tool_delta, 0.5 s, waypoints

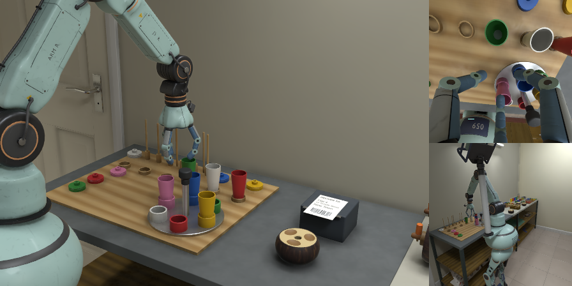R -104 540 1356, 0 100 0, 57 0 -82, 56, tips 0 -36 146, 31 18 147, -32 18 147. Base. Camera 683, 0 35 94, 100 -1 0

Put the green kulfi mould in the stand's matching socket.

R566454510501500469501t500500500i500501500m500500500 B499500500
